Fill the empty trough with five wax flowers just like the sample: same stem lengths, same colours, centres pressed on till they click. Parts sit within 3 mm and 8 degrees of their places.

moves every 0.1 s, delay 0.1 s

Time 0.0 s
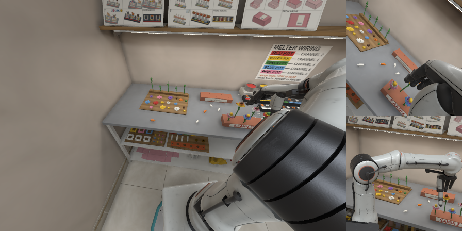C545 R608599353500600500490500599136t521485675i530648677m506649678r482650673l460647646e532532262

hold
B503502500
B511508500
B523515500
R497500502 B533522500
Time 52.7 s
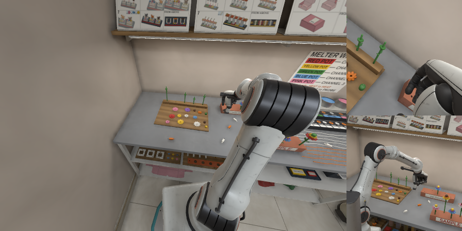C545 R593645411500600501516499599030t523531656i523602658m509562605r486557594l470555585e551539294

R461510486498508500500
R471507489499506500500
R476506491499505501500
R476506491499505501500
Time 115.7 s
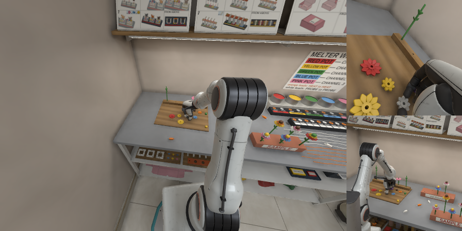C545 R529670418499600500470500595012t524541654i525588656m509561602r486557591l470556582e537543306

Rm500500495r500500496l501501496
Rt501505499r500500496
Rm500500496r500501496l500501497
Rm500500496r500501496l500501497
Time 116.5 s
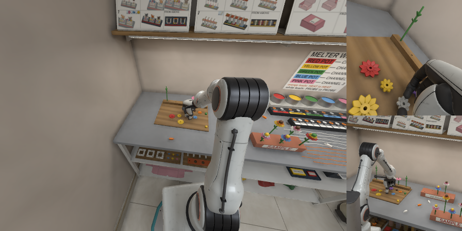C545 R529665418499600501470499595012t524542655i525587656m509562591r486558582l470558574e537542304

R512472522500502500500m500502498r500502498l500501498
R515471529500503500500
R516467532500503500500
R519466534500504500500r499502499
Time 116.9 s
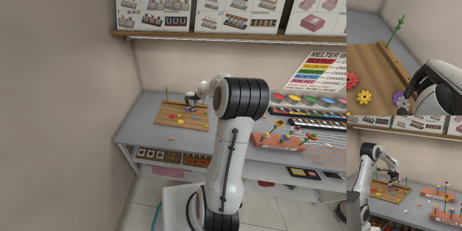C545 R534654428499600500474500596012t525542655i525587656m509564589r486560580l469559572e538543305

R520469534500504500500
R520472534501503500500
R519474532501503500500
R516480525501503500500
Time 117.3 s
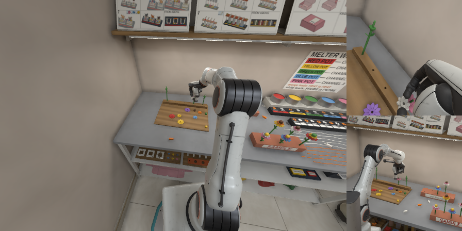C545 R543641443499600500479500598012t525542655i525587656m509564589r485561579l469559572e541548313

R510487516
R505492509501501499500
R503495505
R501497502
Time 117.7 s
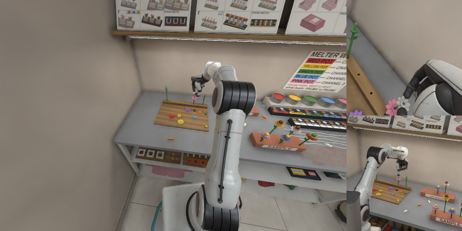C545 R547636450500600499481501598012t525542655i525587656m509564589r485561579l469559572e543552318

R501499500
hold
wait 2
R500507499
R499515499
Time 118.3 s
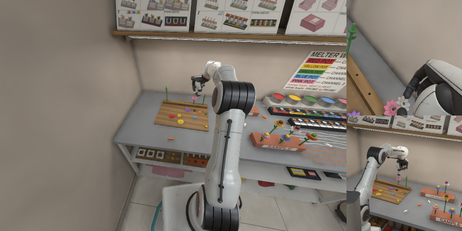C545 R548636450500600500481500598012t525542655i525587656m509564589r485561579l469559572e543552319

R499517499
R500513499
R500510499
R500508499
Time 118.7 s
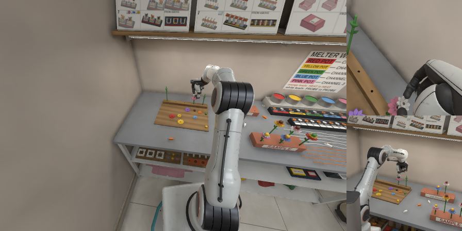C545 R548643450500600500481500598012t525542655i525587656m509564589r485561579l469559572e543554320

hold
hold
hold
R500503499
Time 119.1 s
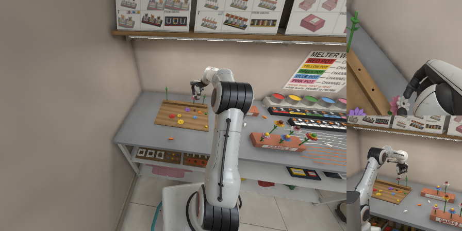C545 R547645450500600500481500598012t525542655i525587656m509564589r485561579l469559572e543554320

R500507499
hold
hold
hold
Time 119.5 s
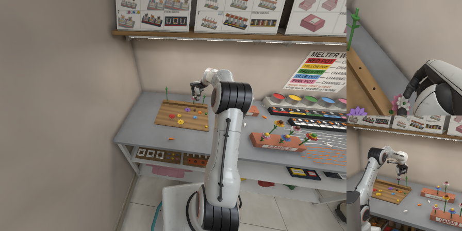C545 R547647450500600500481500598012t525542655i525587656m509564589r485561579l469559572e543554321

hold
Rt500504498i500497499
Rt500501500i500499500
Rt500499500i500501500
Rt500498500
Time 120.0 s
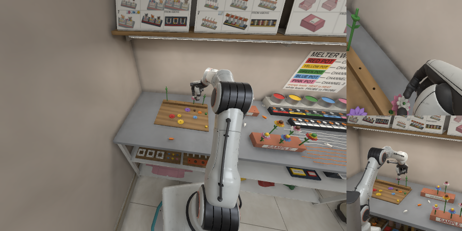C545 R547647450500600500481500598013t524542654i525587657m509564589r485561579l469559572e543554321

Rt500498500i500502500
Rt500497500i500502500
Rt500495500i499507500m500499503r500499502l500499502
Rt500497500i499507500m500499508r500498506l500498505
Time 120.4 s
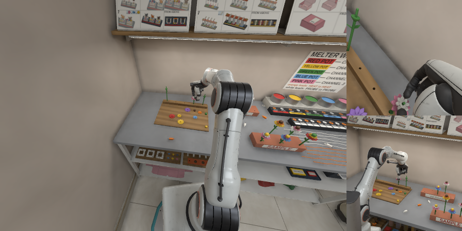C545 R547647450500600500481500598016t524539655i525590657m509564589r485561579l469559572e543554321

Rm500499508r500498505l501497508
Rm500500509r500498509l501499506
Rm500500508r500500506l501500503
Rm500499507r500501505l501500502
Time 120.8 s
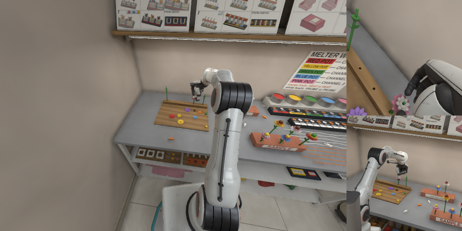C545 R547647450500600500481500598022t524536655i524596657m509563598r486558586l469556579e543554321

Rr500500503l500500502
Rl500500502
Rr500499502l500500502
Rm500500501r500499502l501500502
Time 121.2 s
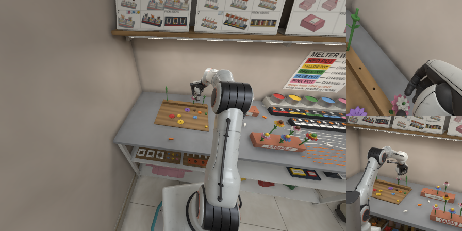C545 R547647450500600500481500598022t524536655i524597657m509562605r486558592l469557582e543554321

R500498499
R500488499l501499501
R501477497l501499501
R502476491
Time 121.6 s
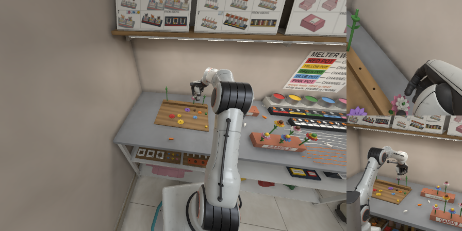C545 R547646450500600500481500598022t524536655i524597657m509562605r486557594l470556584e543554320

R504485482
R507499469
R511509458
R513513451
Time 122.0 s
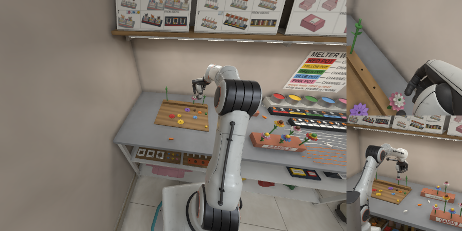C545 R549639443500600501481500598022t524536655i524597657m509562606r486557594l470556584e543548313

R514514449
R516515450499501500500
R516518452
R516519451
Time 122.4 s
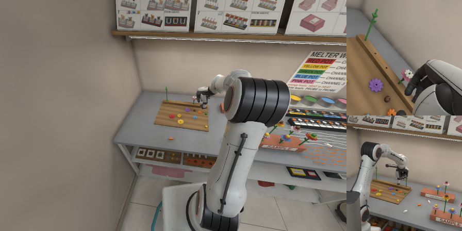C545 R555646422500600502482498598022t524536655i524597657m509562606r486557594l470556584e543540298

R516519450
R516517451
R515516453
R512515462
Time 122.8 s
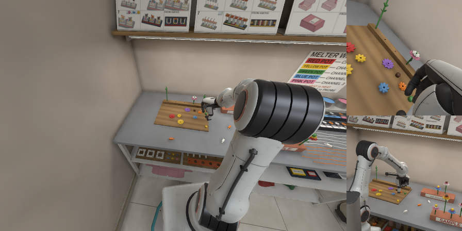C545 R561654401500600502482498598022t524536655i524597657m509562606r486557594l470556584e543536286

R508512473
R504507487
R501502496499501500500
hold
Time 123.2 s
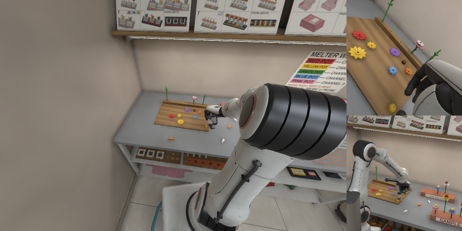C545 R565659389500600501482498598022t524536655i524597657m509562606r486557594l470556584e542534281

R500500500499500500500
hold
hold
R500499499
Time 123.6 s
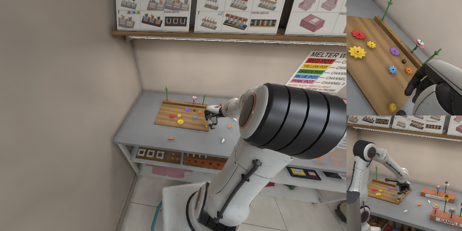C545 R565659389500600500483500599022t524536655i524597657m509562606r486557594l470556584e542534281

hold
R498503499t500502500i500499500
R495509498t500503499i501497499m500500499r500500499
R495513497t500502500i500497500m499500500r500501500
R497515498i500499500r500501500
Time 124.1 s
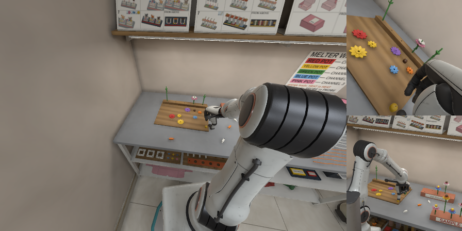C545 R564661389500600500483500599020t524538655i524596657m509562605r486557594l470556584e542534282

R499514499t500502499i500498499m500500498r500500498l500500499
R499512499t499500500i500499500m500500501r500499500l500500501
R500508499t499501499i500497499m500500499r500500499l500500499
R500503499t500501501i500499501m500500501r500500501l500500501
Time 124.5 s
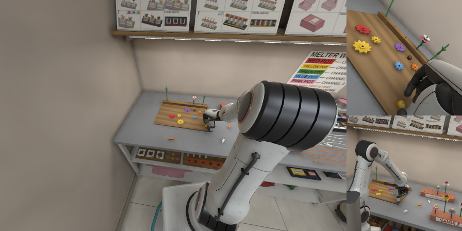C545 R563667388499600500483500599016t524540654i524593656m509562604r486557593l470556584e544535285

Rt500501500i500499500
Rt501503500i501497499m500500498r500500498l501500498
Rt500501500i500499500m500500501r500500501l501500500
Rt500504500i500495500r500500501
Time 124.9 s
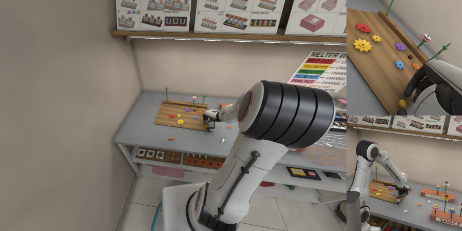C545 R563668388500600500483499599015t524541654i524592656m509561604r486557593l470556584e544535286

Ri500496501
Rt500504500i500495500
Ri500495500
Rt500503500i501495500
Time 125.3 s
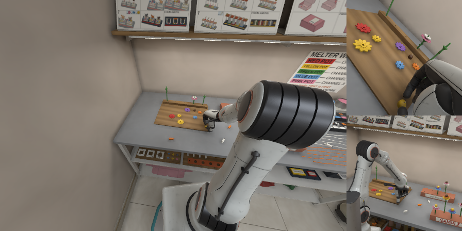C545 R563668388500600500483499599008t524545654i525587657m509561605r486557594l470556584e544535286

Ri501495500
Rt500503500i501495500
Rt500503500i500495500
Rt500504500i500495500
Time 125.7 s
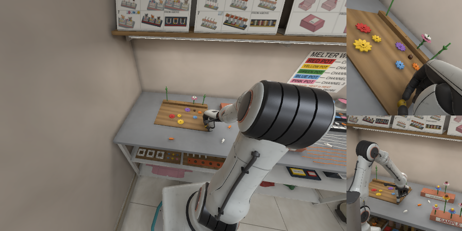C545 R563668388500600500483499599003t524547654i526582657m509561605r486557594l470556584e544535286

Rt500499500i500499499
Rt501503498i501496497m500501499r500500498l500500499
Rt501505497i501494496m500500495r500500496l500500496
Rt501508496i501493496r500500496l501500496
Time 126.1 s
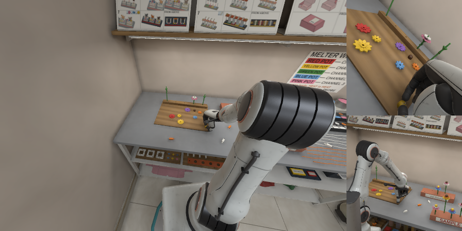C545 R563668388500600500483499599002t524547655i526580657m509562605r486557593l470556584e544535286

Rt501508497m500500495r500500496l501501496
Rt501509497i501492497m500500495r500500496l501501496
Rr500500496
Rm500500496r500501496l500501497
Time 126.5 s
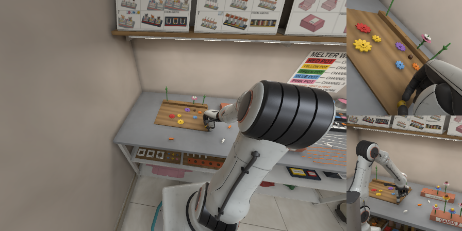C545 R563668388500600500483499599002t524548655i526580657m509562599r486557588l470557579e544535286

R500500500m500500496r500501496l500501497
hold
Ri502492495m500500496r499501496l500501497
R500498500
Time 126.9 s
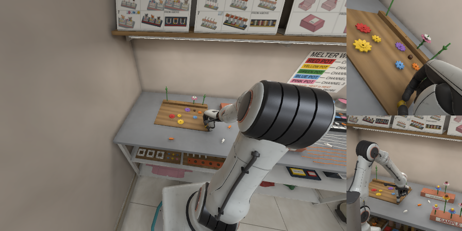C545 R563668388500600500483499599002t524548655i526581658m509562594r486558583l470558575e544535286

R499489501m500501497r499501497l500501498
R498478504i501492496m500502498r500502498
R496474514
R494478525
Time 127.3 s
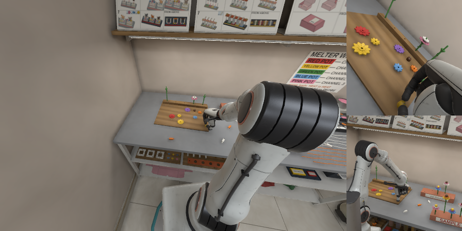C545 R563664389500600501483499599003t524548655i526580657m509563590r486559580l469559573e543535283

R491482536r499502499
R488482544
R487479546
R488477546
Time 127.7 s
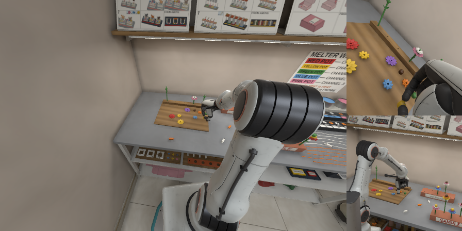C545 R559655404500600500483500599003t524548655i526580657m509564589r486561579l469559573e543536289

R488477546
R487479546
R487479546
R487479546
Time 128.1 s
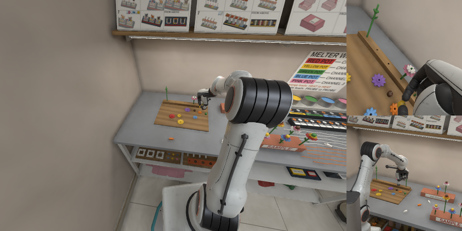C545 R554646424500600499483501599003t524548655i526580657m509564589r485561579l469559573e543541301

R488479544
R489480540
R492484531
R494490521
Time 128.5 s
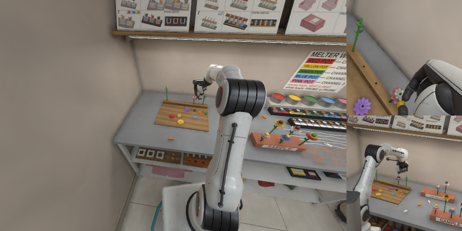C545 R549637443500600499483501599003t524548655i526580657m509564589r485561579l469559573e543548313

R497495512
R498497506
R499498502
R499498501
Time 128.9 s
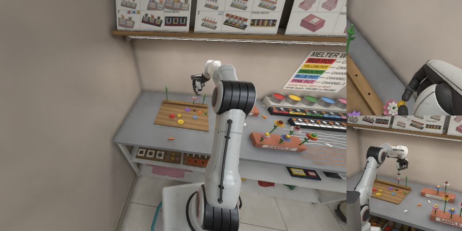C545 R548635450500600499483501599003t524548655i526580657m509564589r485561579l469559573e543552318

hold
hold
hold
R500506500
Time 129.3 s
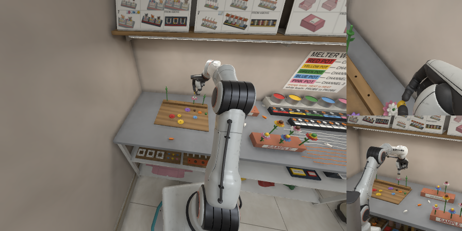C545 R547635451500600500483500599003t524548655i526580657m509564589r485561579l469559573e542552318

R500514500
R500516499
R500512499
R500509499
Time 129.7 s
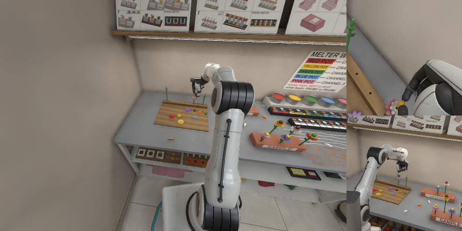C545 R547640451500600500483500599003t524548655i526580657m509564589r485561579l469559573e543553319

R500508499
hold
R500500499
hold
